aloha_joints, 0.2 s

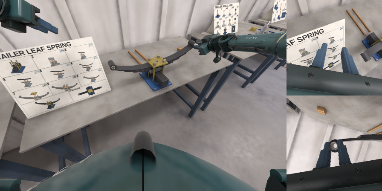R joints 104 33 -137 52 -7 7 97, 778 -328 190, 88 20 -44, -42 77 -49, 16. L joints 91 70 -61 107 -103 74 26, 543 335 351, 74 -14 -66, -18 -98 0, 32. Torso joints 408. Base. Head 0 48. Camera 108 0 484, 67 0 -74, 0 -100 0
[1.582, 1.224, -1.071, 1.863, -1.789, 1.285, 0.454, 0.29, 1.807, 0.580, -2.388, 0.908, -0.125, 0.118, 1.700, 0.15, 0.408, 0.000, 0.000, 0.000, -0.001, 0.839]

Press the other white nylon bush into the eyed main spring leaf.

[1.582, 1.222, -1.071, 1.862, -1.790, 1.285, 0.454, 0.29, 1.809, 0.574, -2.400, 0.904, -0.120, 0.113, 1.710, 0.28, 0.408, 0.000, 0.000, 0.000, -0.002, 0.836]
